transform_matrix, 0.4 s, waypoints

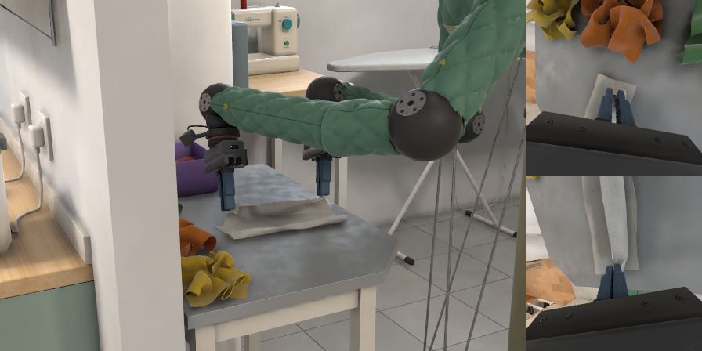R 491 6 54, 19 46 -87, 18 -89 -43, 2. L 705 31 54, 5 44 -90, 18 -89 -43, 8. Base. Camera 1019 1442 560, -25 -92 -30, -96 27 -2
right matrix: 0.964 0.184 0.190 0.491 0.079 -0.886 0.457 0.006 0.253 -0.426 -0.869 0.054; gripper: 0.002
left matrix: 0.981 0.185 0.055 0.705 0.142 -0.886 0.441 0.031 0.130 -0.425 -0.896 0.054; gripper: 0.008
base: 0.000 0.000 0.000

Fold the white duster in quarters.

right matrix: 0.967 0.184 0.176 0.492 0.074 -0.865 0.497 0.000 0.243 -0.468 -0.850 0.032; gripper: 0.000
left matrix: 0.982 0.182 0.040 0.706 0.141 -0.866 0.479 0.025 0.122 -0.465 -0.877 0.033; gripper: 0.007
